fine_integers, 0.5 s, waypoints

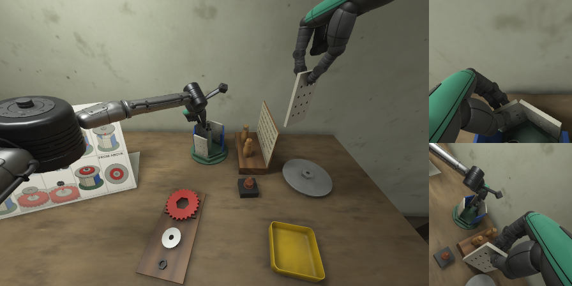R 430 -173 397, 0 -1 -100, 87 49 -1, 1, tips 16 37 124, 23 53 126, 7 53 125, -10 43 56, -22 41 51. L 696 48 109, 14 -21 -97, -89 -46 -3, 2, tips 15 -36 124, 24 -53 125, 6 -53 126, -10 -43 56, -22 -42 50. Base. Head 0 36. Camera 125 0 496, 76 0 -65, 0 -100 0
43010,-17252,39687,-15790,-27158,99,125,1554,3722,12395,2350,5347,12573,681,5346,12532,-1032,4317,5608,-2191,4146,5081,69591,4845,10859,25708,-15729,3539,176,1484,-3627,12436,2368,-5329,12516,587,-5276,12560,-976,-4265,5583,-2203,-4197,5048,0,0,0,-15,6285

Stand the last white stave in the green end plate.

43070,-17220,39732,-15799,-27160,184,0,1626,4939,11931,2160,4670,12242,601,4676,12212,-1045,4345,5593,-2135,4096,5127,69523,4843,10701,25707,-15729,3526,1579,1470,-2849,12462,2378,-6242,12534,587,-6294,12577,-976,-4265,5883,-2202,-4097,5348,-5,33,1,-15,6280
